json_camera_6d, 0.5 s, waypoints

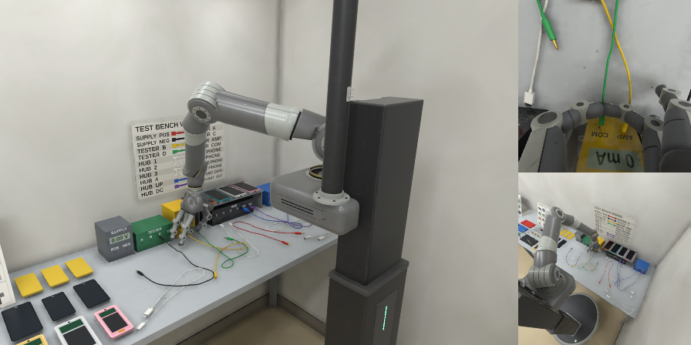R -264 244 1522, -4 94 33, -68 21 -70, 0, tips 0 -13 158, 30 95 176, 0 7 161, -30 94 176. Base. Camera 721, 1 -96 -30
{"arm": {"position": [-0.264, 0.244, 1.522], "rotation": [0.730, 0.255, -0.634, -0.682, 0.211, -0.700], "gripper": 0.000, "thumb": [0.000, -0.013, 0.158], "index": [0.030, 0.095, 0.176], "middle": [0.000, 0.007, 0.161], "ring": [-0.030, 0.094, 0.176]}, "base": [0.000, 0.000, 0.000]}

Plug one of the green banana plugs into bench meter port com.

{"arm": {"position": [-0.259, 0.246, 1.516], "rotation": [0.730, 0.256, -0.634, -0.682, 0.210, -0.700], "gripper": 0.000, "thumb": [0.000, -0.003, 0.152], "index": [0.030, 0.095, 0.176], "middle": [0.000, -0.008, 0.151], "ring": [-0.030, 0.095, 0.176]}, "base": [0.000, 0.000, 0.000]}
